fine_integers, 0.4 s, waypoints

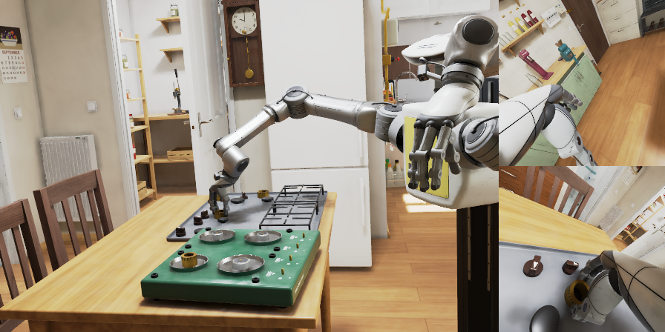R 638 -564 29, 0 0 -100, 39 -92 0, 43, tips 14 21 134, 26 80 135, 7 80 135, -11 44 70. L 472 569 352, 0 0 -100, -85 -53 0, 104, tips 9 10 133, 25 -112 135, 6 -113 135, -11 -113 131. Base. Camera 960 1299 539, -23 -96 -18, -97 25 -8
63845,-56391,2896,30756,6309,-48,4272,1376,2107,13375,2567,8007,13516,681,7989,13505,-1116,4366,6960,47202,56906,35237,27397,-15265,10,10370,877,993,13309,2489,-11246,13485,650,-11256,13531,-1136,-11318,13131,0,0,0

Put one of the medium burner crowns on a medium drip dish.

63879,-56388,3151,30788,6327,-97,2772,1592,5202,12471,2386,6280,13116,662,6368,12991,-1115,4366,6535,47195,56954,35218,27373,-15334,-1,10370,877,990,13309,2492,-11246,13485,652,-11255,13531,-1136,-11317,13131,18,11,8
